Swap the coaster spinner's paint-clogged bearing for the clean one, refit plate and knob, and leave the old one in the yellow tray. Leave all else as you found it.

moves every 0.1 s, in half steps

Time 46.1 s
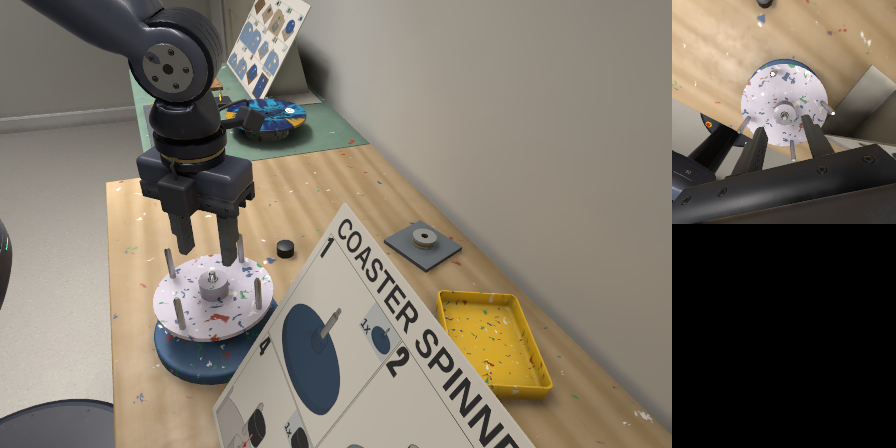C538 R467594350499600500595501470047e404478347

R502556500
R500550500
R498546500
R500540500
R500524498
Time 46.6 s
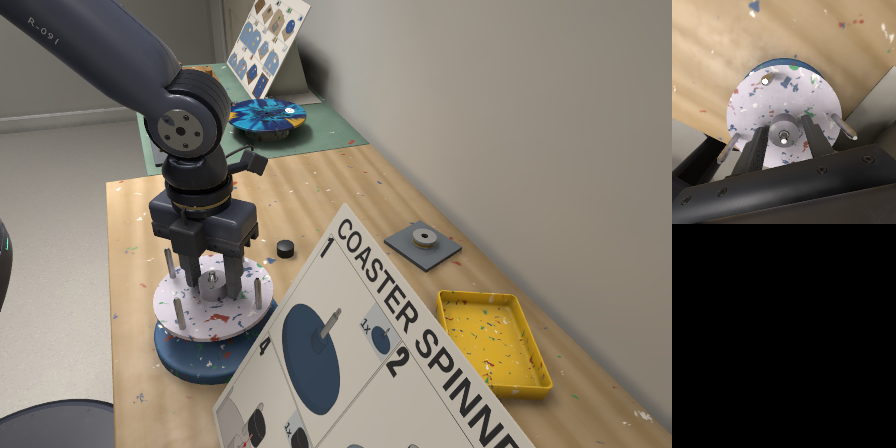C538 R467606350499600500595501470047e413483347

hold
hold
R500498500500500500476
hold
hold
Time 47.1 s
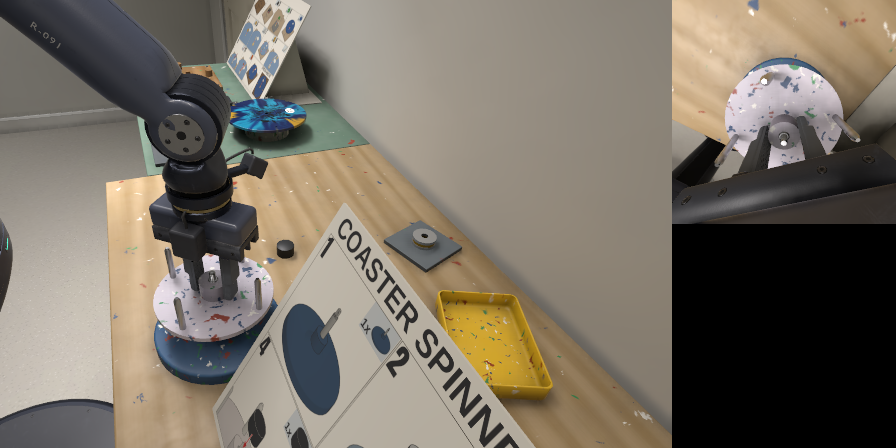C538 R467607350499600500595501470036e413483347

hold
hold
hold
R498480500
R498458500
R500448498
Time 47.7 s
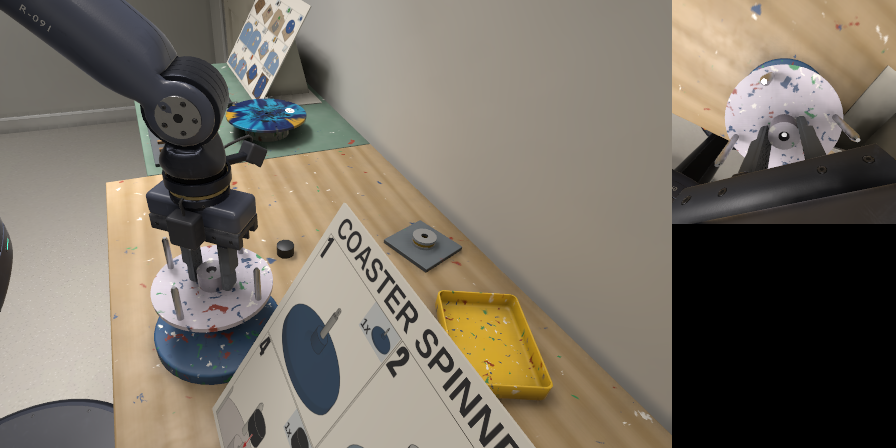C538 R467601350500600500595500470035e411481347

R500448498
R500450500
R498456500
R498474500
hold
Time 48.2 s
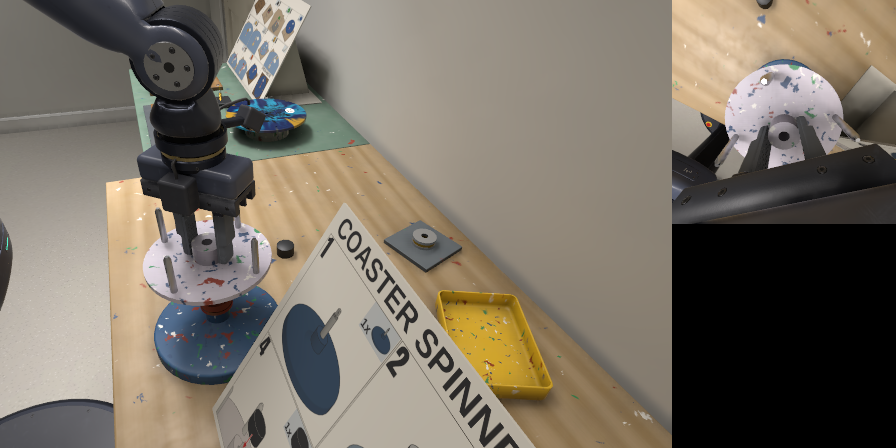C538 R467592350499600500595501470035e403478347

R500498498
R500498498
R498496502
R492492524
R483490547
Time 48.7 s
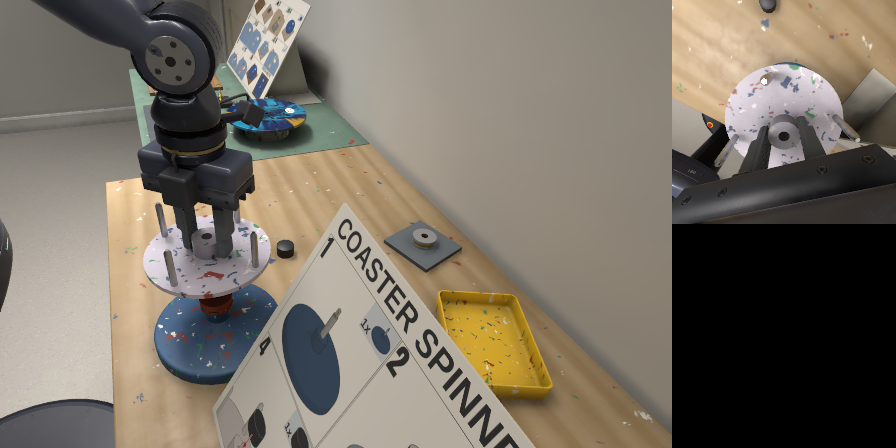C538 R466591352499600500595501470035e403477348

R475496571
R469508586
R467526590
R469538586
R472552579
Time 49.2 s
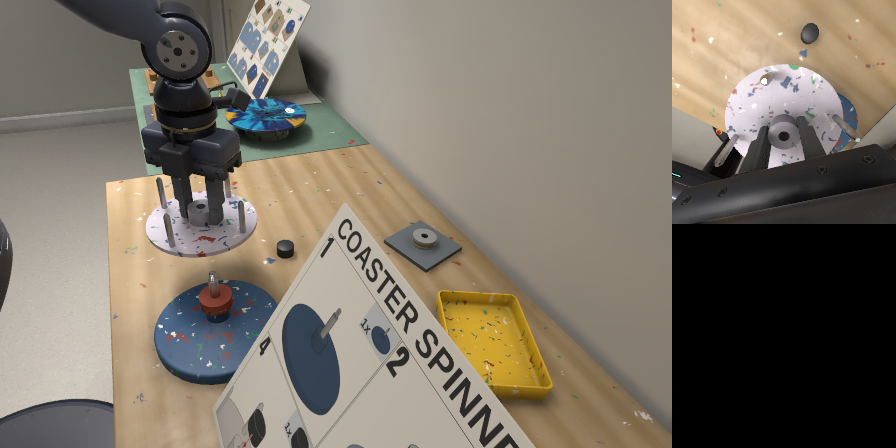C538 R458597376500600499595500470035e401478356

R475560575
R475566571
R476566566
R478570556
R484570541
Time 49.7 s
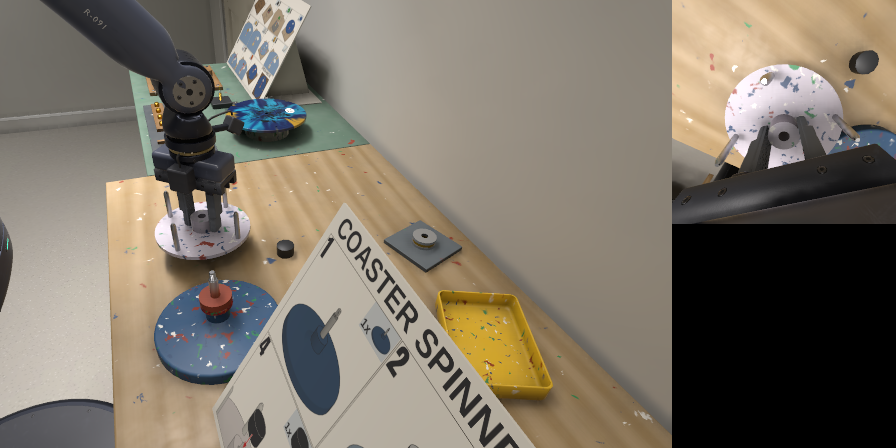C538 R452615393499600499595500470035e410485369

R491558522
R497540505
R500528498
R500520498
hold
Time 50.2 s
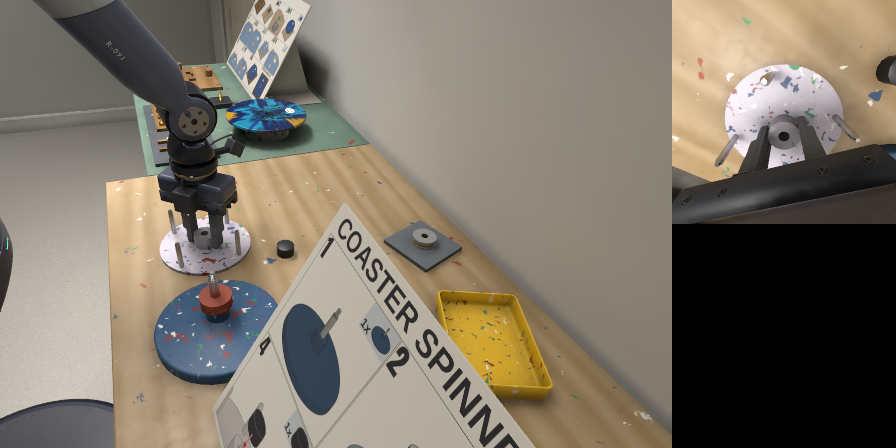C538 R451624395499600500595500470035e417491375

R498504498
hold
hold
R500498498
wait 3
R498500498500500500513
hold
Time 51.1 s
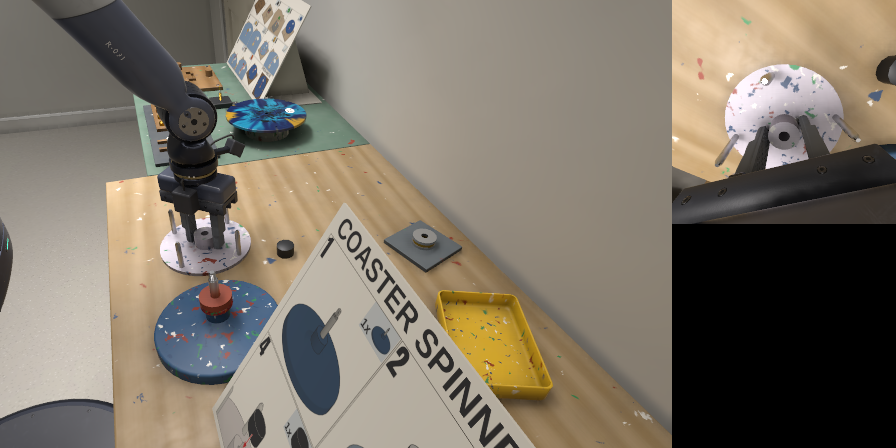C538 R451625395499600500595500470045e417491375

hold
R500498500
hold
R500478498
R497452496
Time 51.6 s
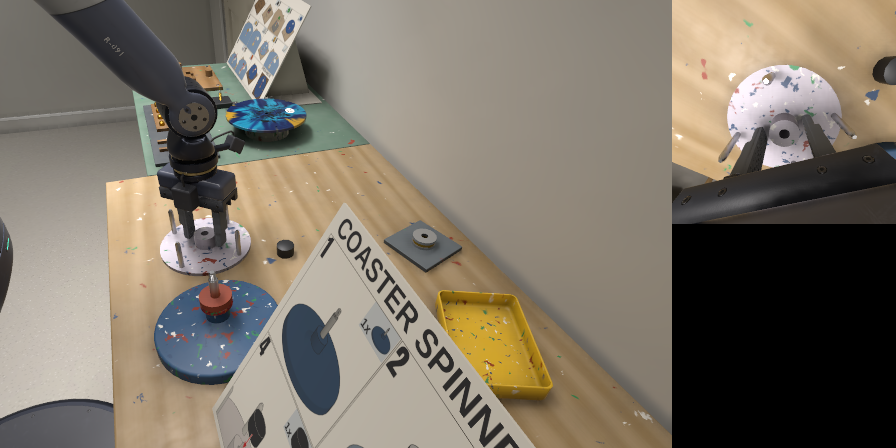C538 R451621395499600500595500470048e416491374

R500426490
R503412481504502497503
R512418460511506494500
R522436432521510491500
R529450415526514488500
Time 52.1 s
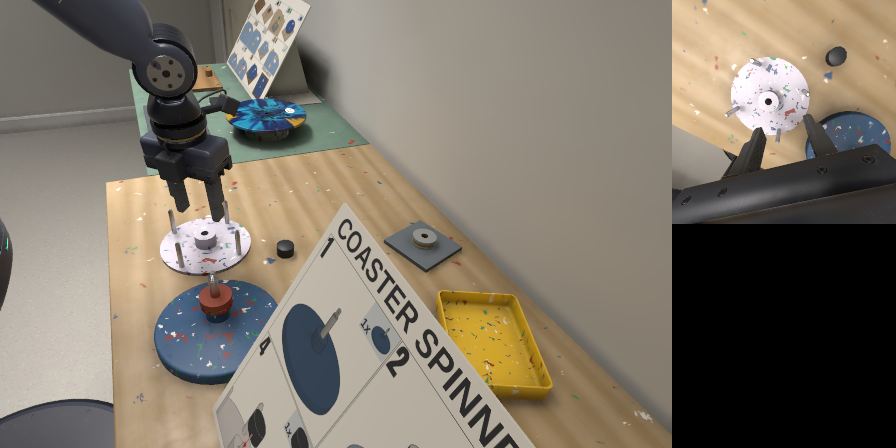C538 R455602384505599511594499465051e403479361

R531456412528514487500
R531460412528514487500
R531462410526514486504
R532468408526514486500
R530476408526514486500
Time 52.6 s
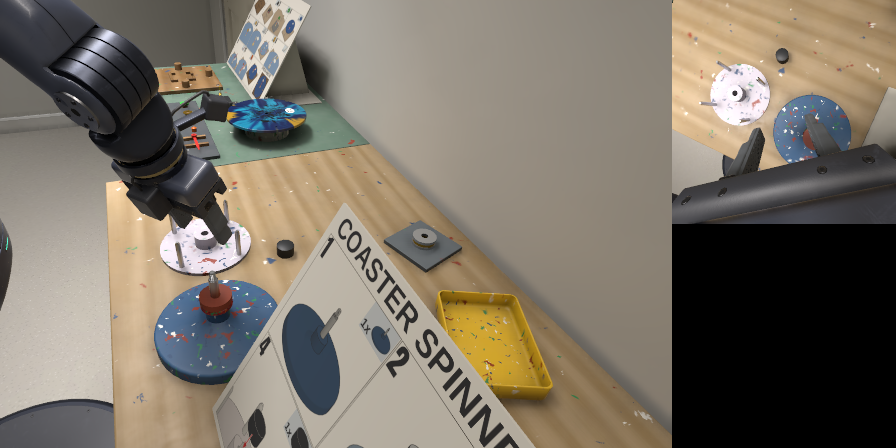C538 R464592361520592535588499452055e396475345

R526490421522512488500
R518504447517508491500
R512508474509504495500
R505504491504502497500
R500500498
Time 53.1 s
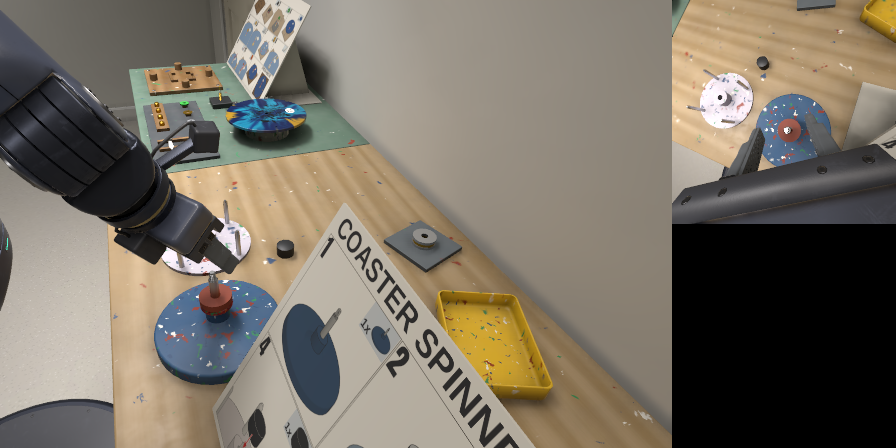C538 R467592351527586544585500447055e400476337

hold
R498500500
R498516502
R498538502500500500497
R500548502
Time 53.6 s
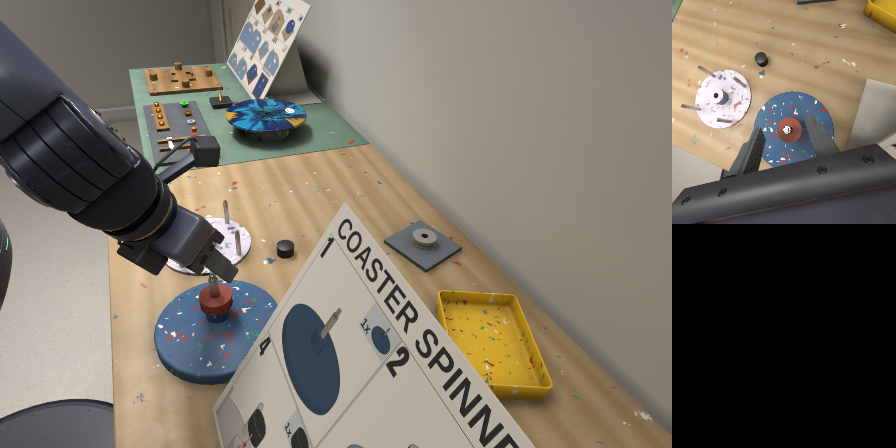C538 R467596351527586544585500447054e403478336

R500546500
R500544500
R498540500
R498538500
R500536500
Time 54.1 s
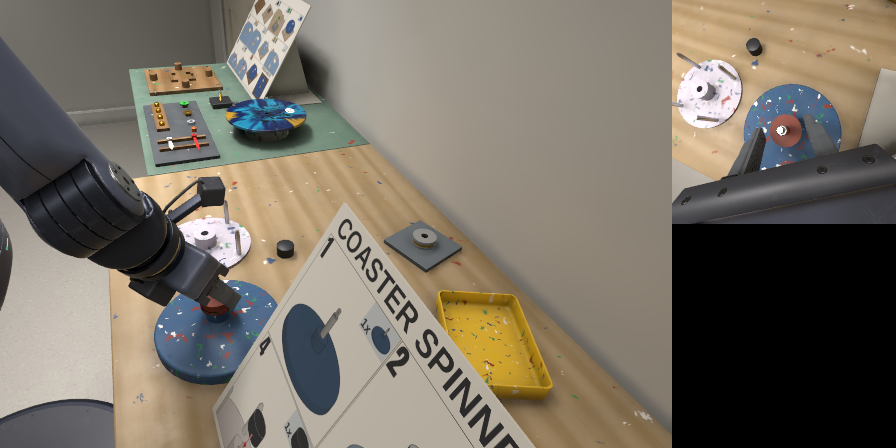C538 R467609351527586543585500447052e412483334

R500526500
hold
hold
R498498498500500500477
hold
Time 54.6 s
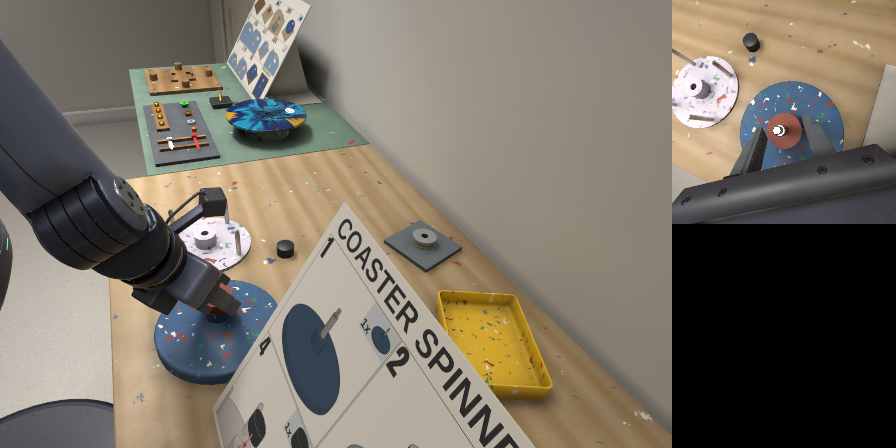C538 R467611351527586544585500447045e415485334

hold
hold
hold
hold
R500476500
R500452500
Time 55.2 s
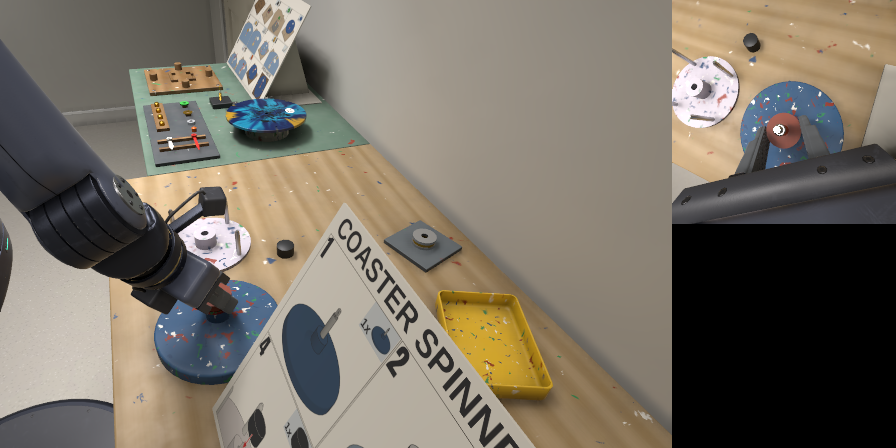C538 R467610351527586544585500447041e414484334

R498438500
R498438500
R500440500
R500450500
R500472500
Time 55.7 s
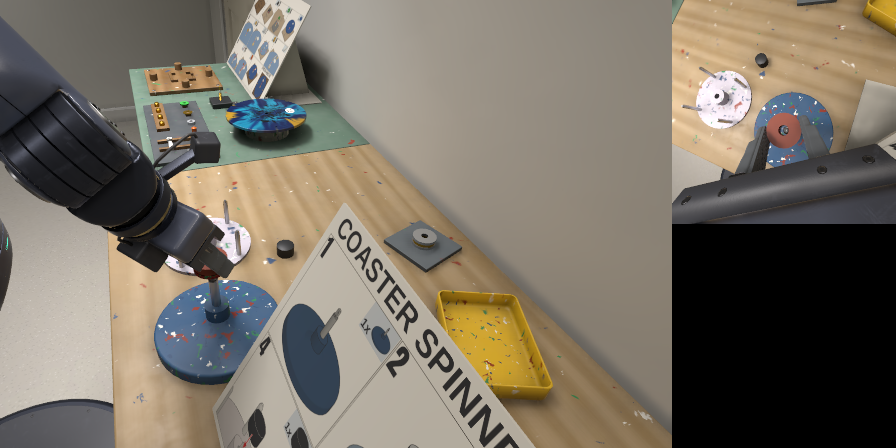C538 R467594351527586543585500447041e401477337

R500490500
hold
hold
R513474508500510500500
R531448515500520500500
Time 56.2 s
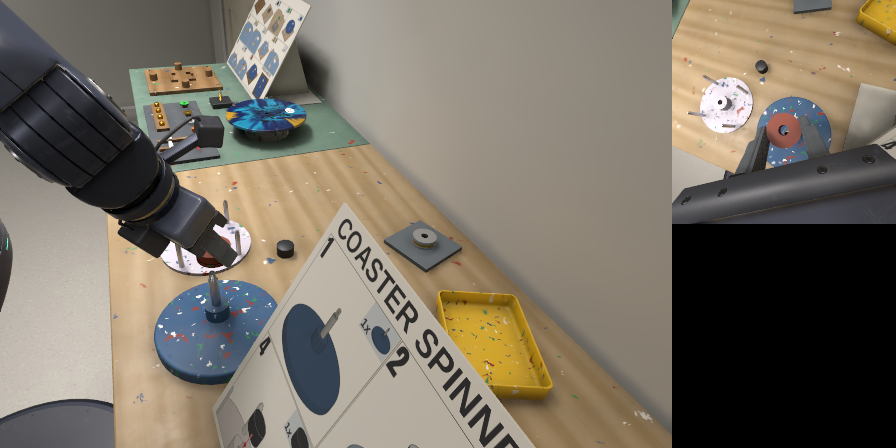C538 R469590352529586542582500443041e399476338

R551434529500528500500
R568430536500534500500
R580428532500536500500
R584424521500538500500
R586426507502538500500
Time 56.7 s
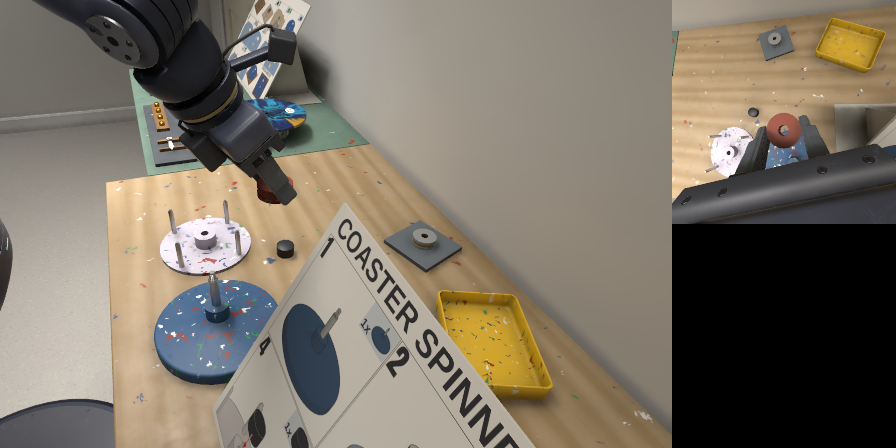C538 R489571359540586530560500420041e394474344

R586428495502538498500
R585434487500536498500
R585446485500534500500
R589476484500532500500
R593508484500532498500
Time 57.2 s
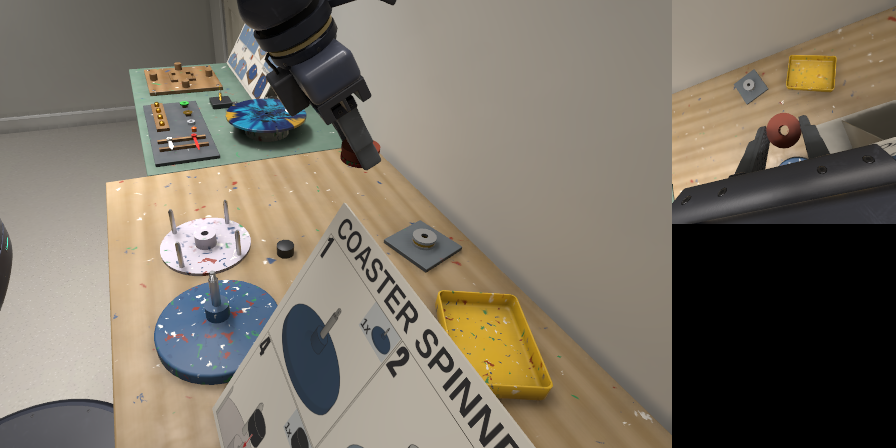C538 R513559356548587516532500405041e404478345

R595536483500534498500
R592552482502536498500
R584568483502536498500
R576580484500538498500
R567588486500536498500
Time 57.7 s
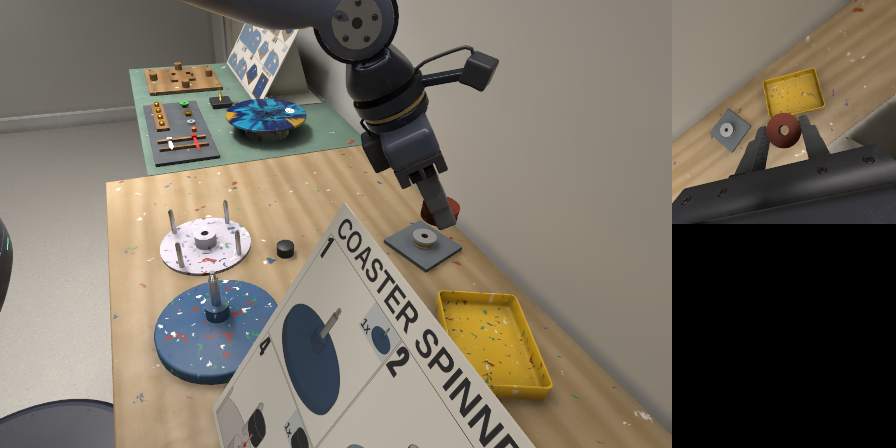C538 R537576352551586499498500400041e426493348

R559592487500536498500
R555594487500536500500
R555596487500536500500
R554598485500536498500
R551592488500534498500
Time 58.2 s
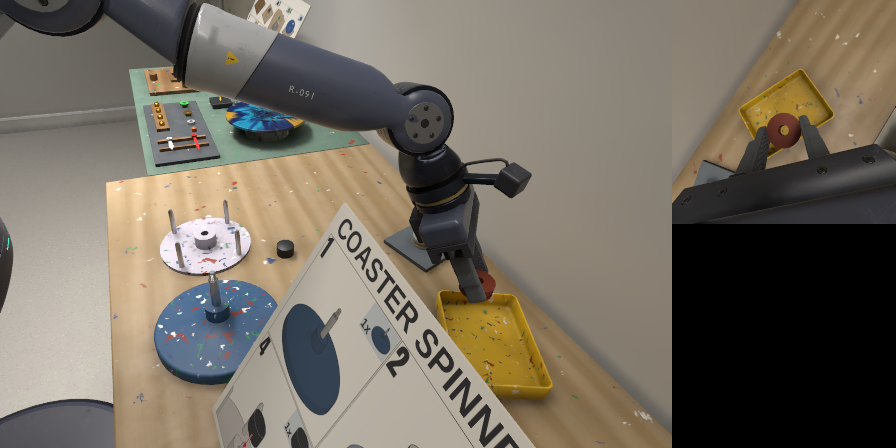C538 R551599349548586484469500405041e445516352

R543578489500530498500
R531558493500522500500
R516532496500512500500
R504510497
hold
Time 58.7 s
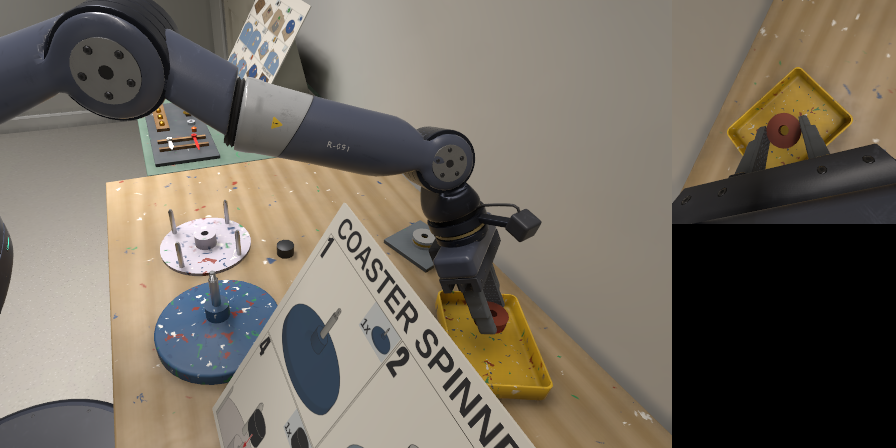C538 R559612348545586475453499412041e453534354

hold
R498524500
R498550500
R498552500
R498536500
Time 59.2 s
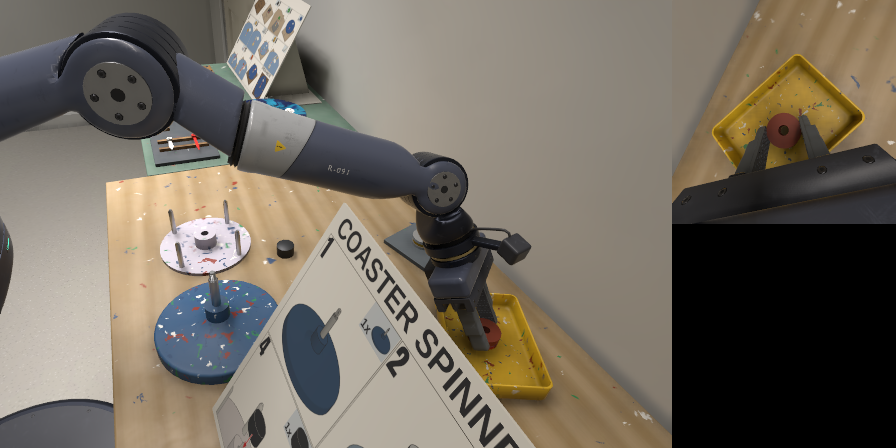C538 R559621348545586476453499412041e454539354

R498524500
R498520498
R498510498
hold
hold
R498498500500500500500
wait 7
R498498500500500500513
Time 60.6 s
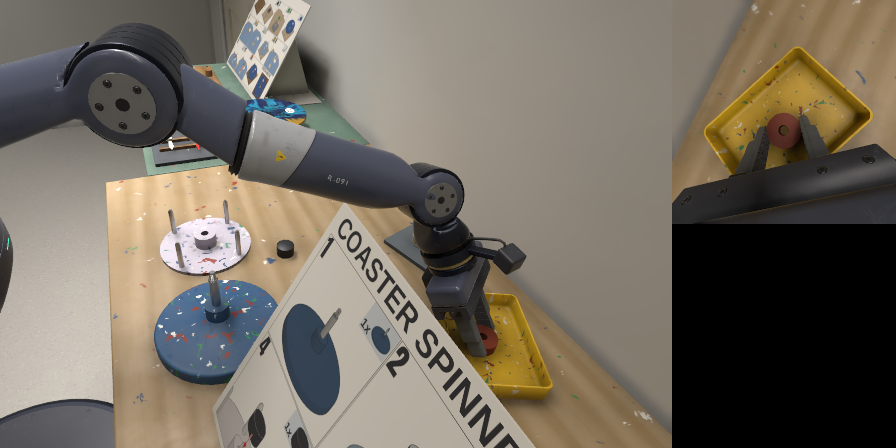C538 R559624348545586475453500412041e454542354

hold
hold
hold
R498492498
R498468498
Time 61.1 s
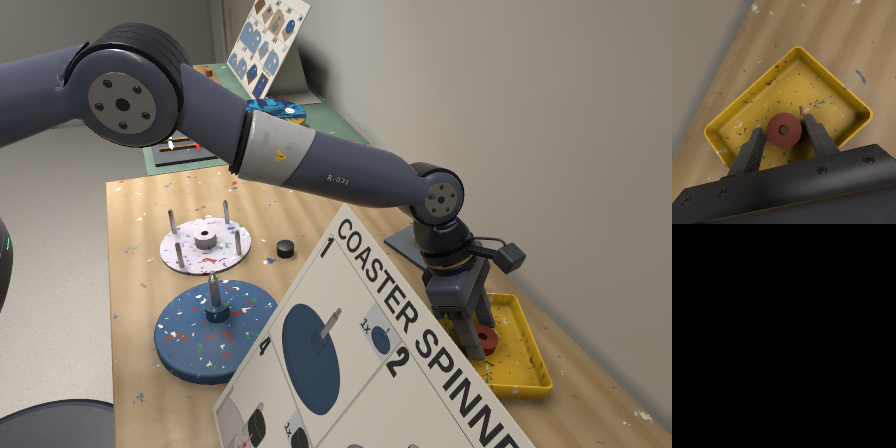C538 R559624348545586475453499412054e454541354

R497444505500496500500
R492442528500486502500
R486458553501476504500
R485476571501468504500
R482490578501464506500
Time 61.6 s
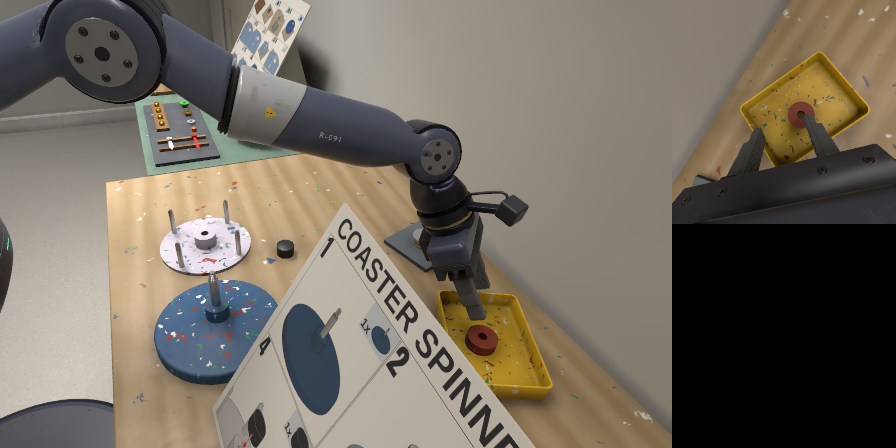C538 R557613356546587482465499406054e451531357

R482496580501462506500
R480496582501462506500
R480496582501462506500
R480496582501462506500
R480496580501462506500
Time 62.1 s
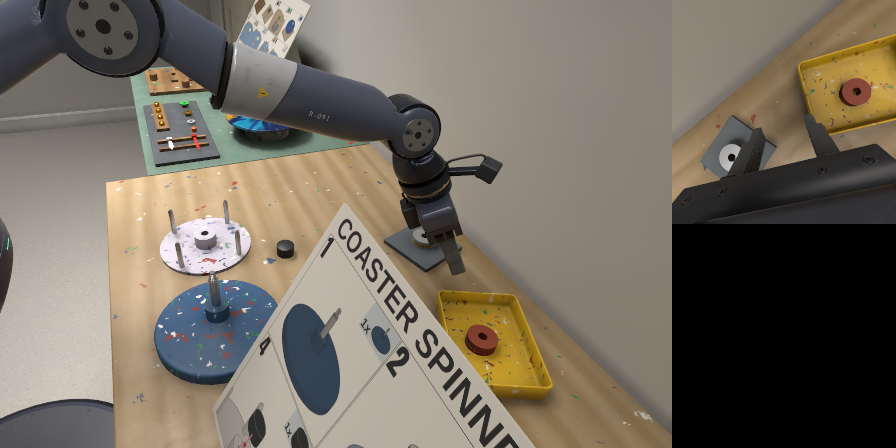C538 R552612380545589500503498400054e449528363

R480496580501462504503
R480496578501464504500
R480496578501464506500
R484496565501470506500
R487496547503478504500
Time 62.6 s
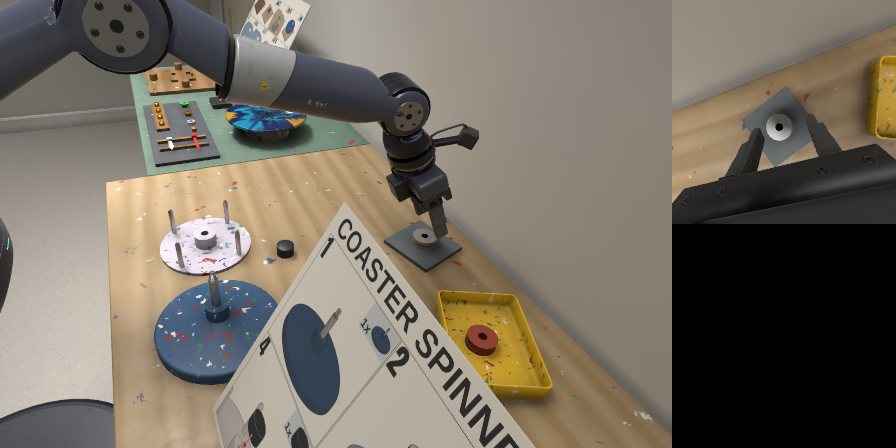C538 R547611400538591514535499406057e448530370

R491498522502488502500
hold
R498498500500500500500
hold
R500502498500500500497
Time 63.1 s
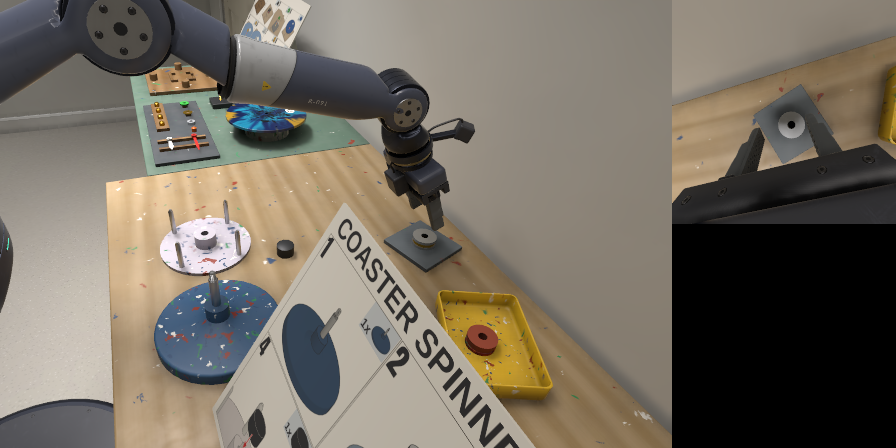C538 R546611404537592516540500408057e448530370

R503518493
R505534491
R503538491
R501536494
R499532496
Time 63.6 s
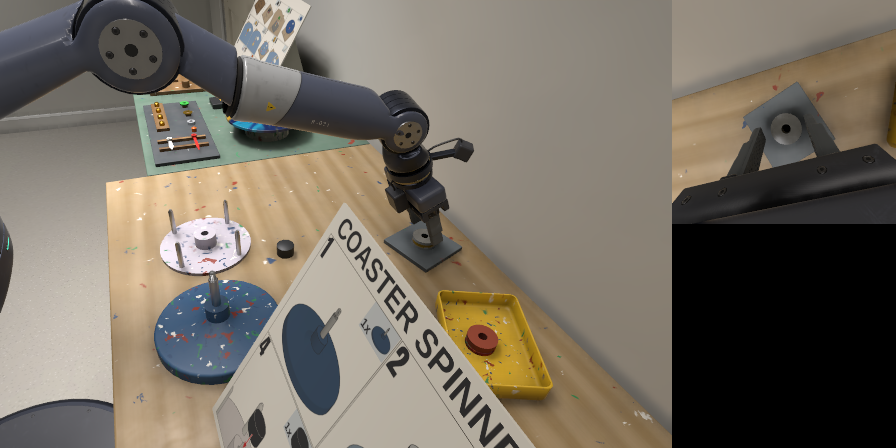C538 R547618402536592516540500408054e450535370

R498528498
R500514500
hold
R498498498
R498498498500500500476
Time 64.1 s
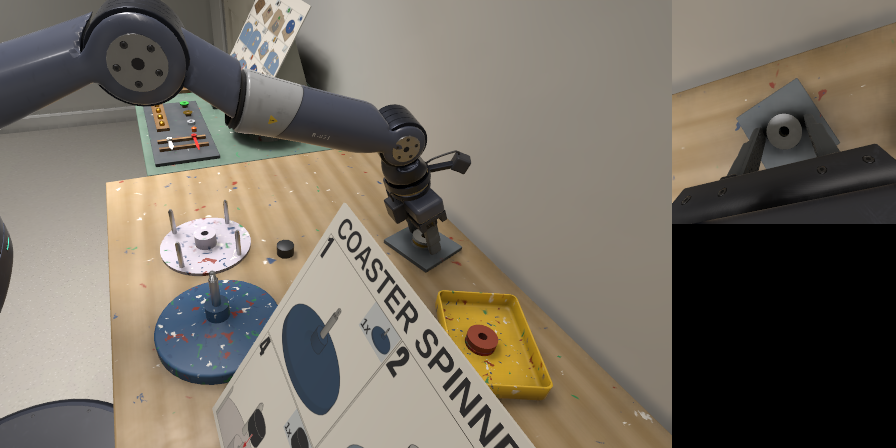C538 R547623402536592516540500408054e450538370

hold
hold
hold
hold
hold
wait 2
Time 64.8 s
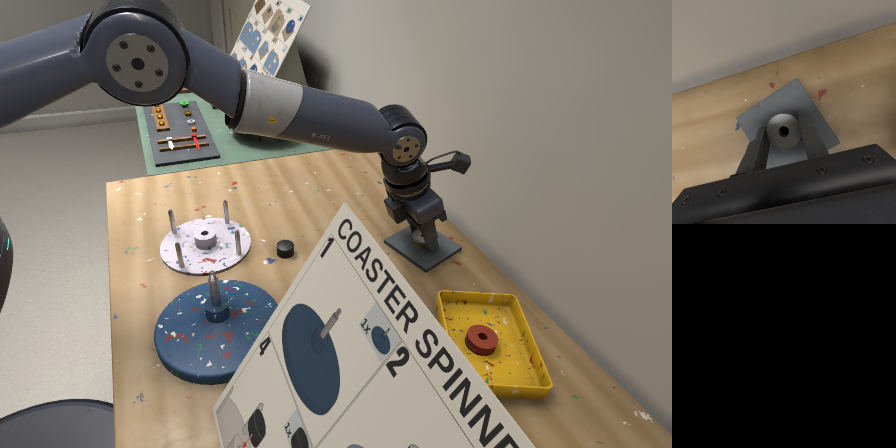C538 R547623402536592516540500408039e450538370

R493468497
R484440490
R460434474500492498500
R432448456500486500500
R417458446500482500500
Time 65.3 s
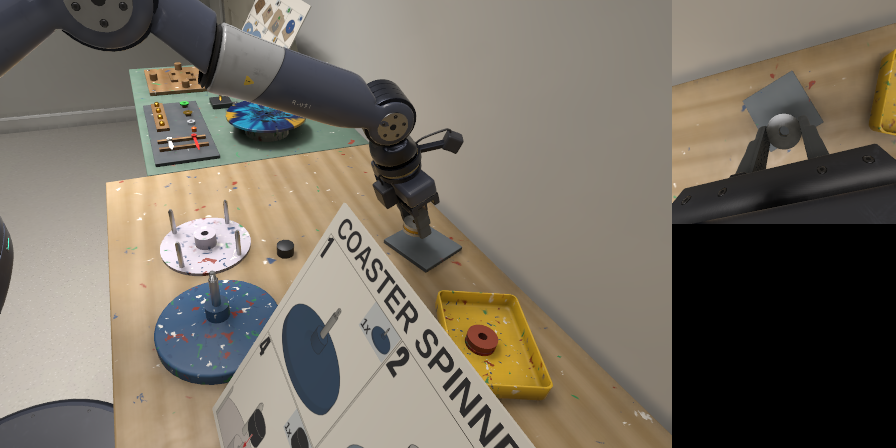C538 R539612397536591518545500411039e444520366

R412466445500482502500
R410470443500482502500
R410470443500482500500
R412470445500482500500
R410470443500480502500
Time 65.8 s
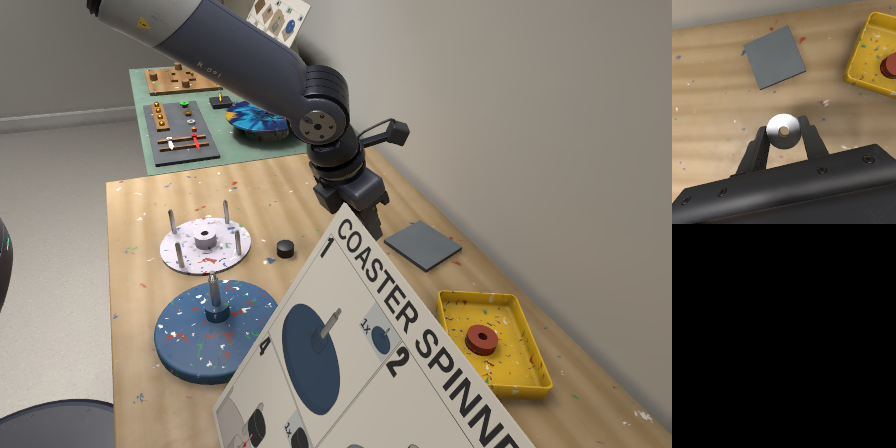C538 R518604383533591523558500418039e430497356

R410470443500480502500
R410470443500482500500
R412470445500482500500
R412470445498482502500
R410470443498482502500
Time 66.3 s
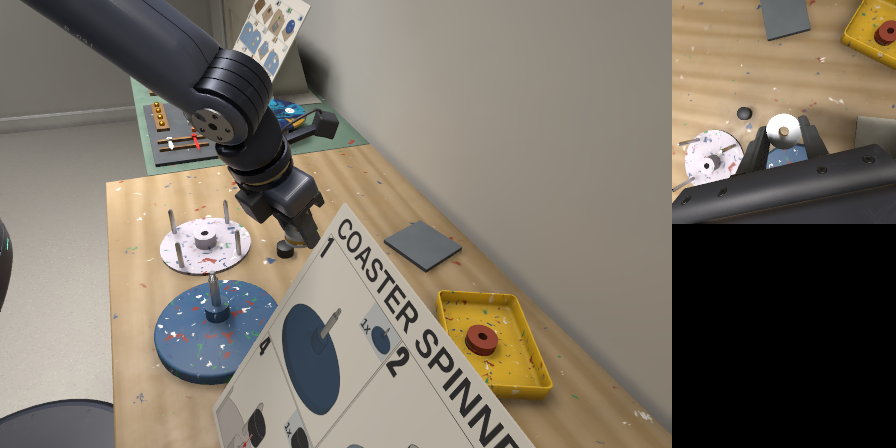C538 R491596367528591529572500431039e414483347

R410472443500480500500
R410476443500480500500
R414484444500482502500
R437506459500484502500
R462526476500486502500
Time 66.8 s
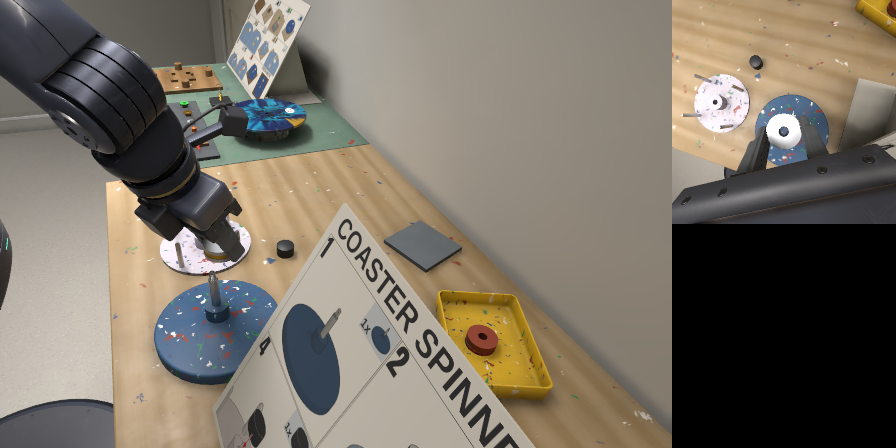C538 R469592353523591534583500444039e399476340

R482524489
hold
hold
hold
R500502498
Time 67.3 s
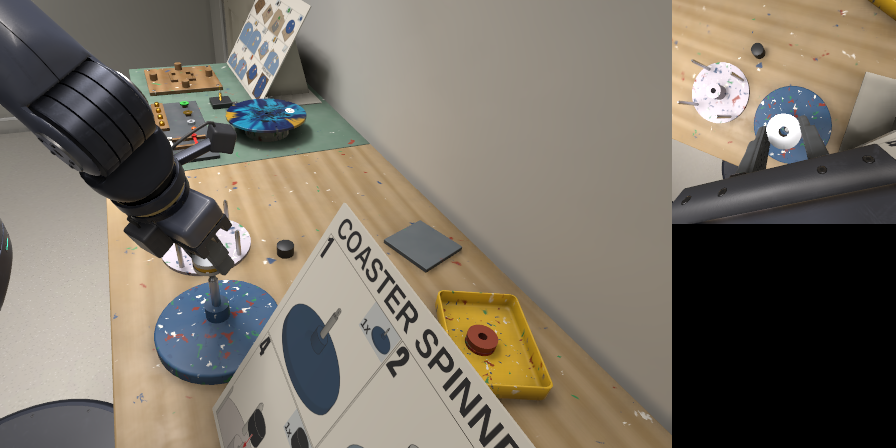C538 R467595351521592534584501447039e401477340

R501506496
R502510498
R500510498
R498510500
R498510500
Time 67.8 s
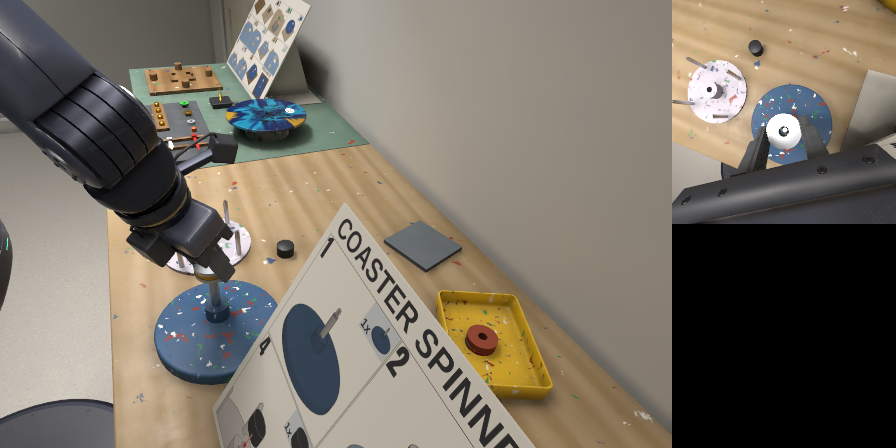C538 R467598351521592534584501446039e403478339

R500510500
R500510498
R500510498
R498510500
R498510500
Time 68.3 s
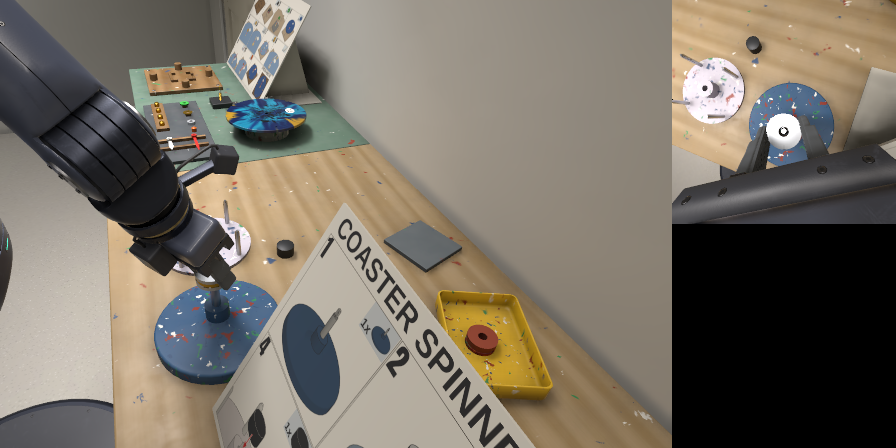C538 R467601351521592534584501446039e405479339

R500510500
R500510500
R500510500
R500510498
R500510498
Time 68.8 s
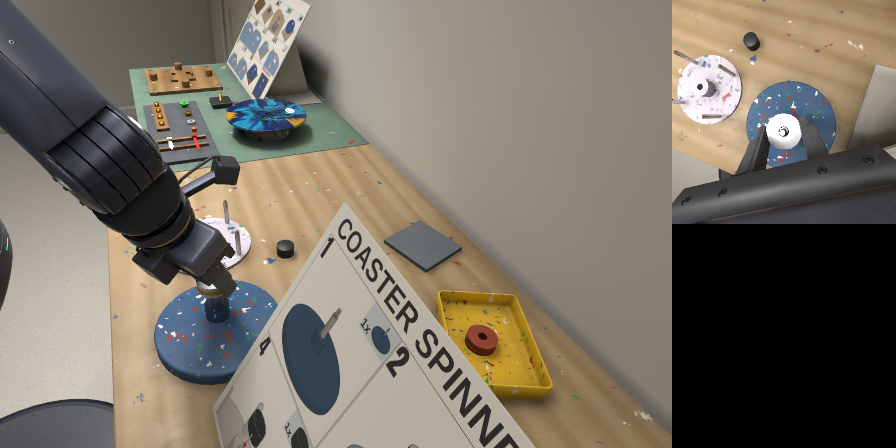C538 R467604351521592534585501447039e408480338

R500510500
R500510500
R500510500
R500510500
R500510500
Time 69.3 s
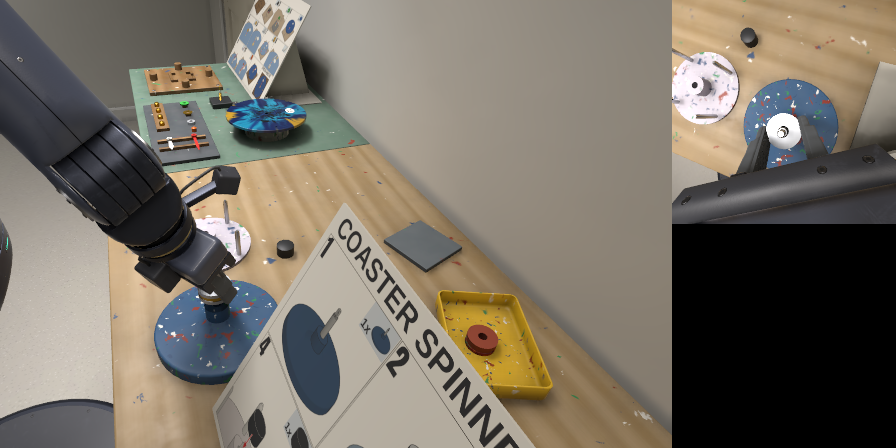C538 R467607351521592534584501446039e410482338

R500510500
R500510500
R500510500
R500510500
R500512500
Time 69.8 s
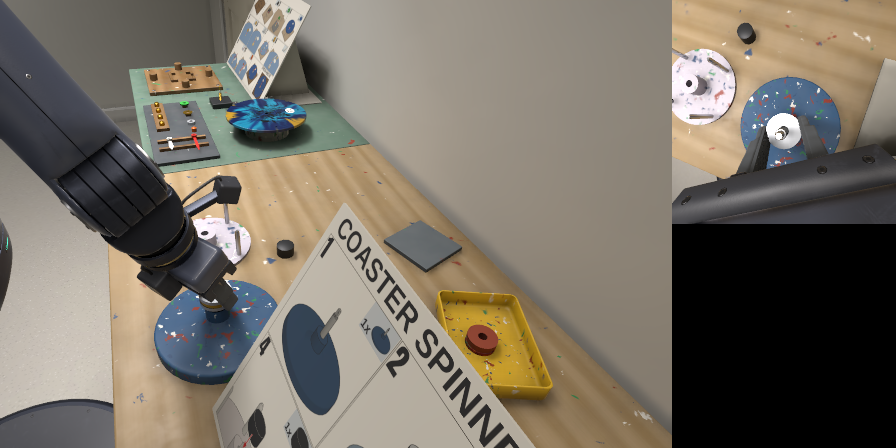C538 R467610351521592534584501446039e413483337

R500512500
R500510500
R500510500
R500512500
R500516500
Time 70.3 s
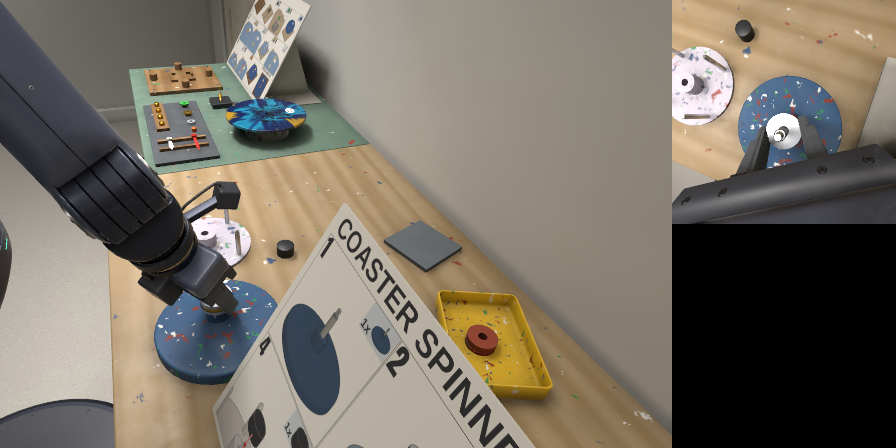C538 R467612351522591534585500447039e415484337

R500500500
hold
hold
hold
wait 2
R500500500500498500513
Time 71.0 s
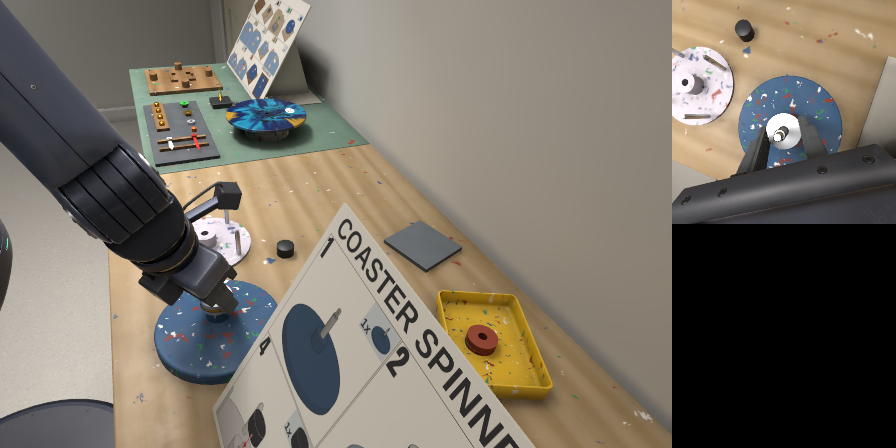C538 R467612351521592534585501447039e414484337

hold
hold
hold
R498482498
R498454498
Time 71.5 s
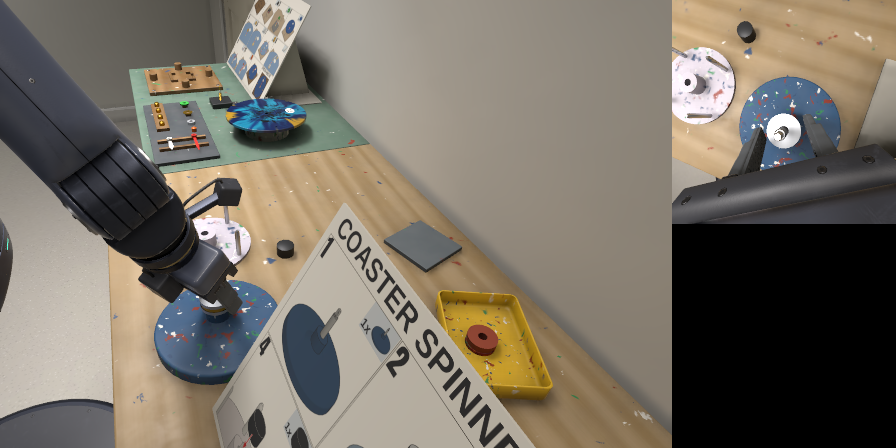C538 R467609351521592534585501447052e413483337

R498426502
R497406509
R490420528496506503500
R479462558489516510500
R470500582484522517500
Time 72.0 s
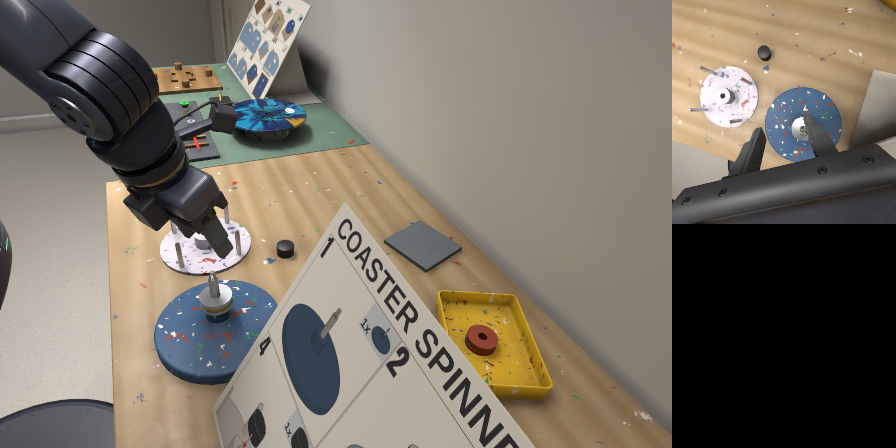C538 R465593357520593530582501442052e397475343

R469520588482522517500
R467532588482524517500
R467540588482526517500
R467542588485524519500
R467544588485524519500
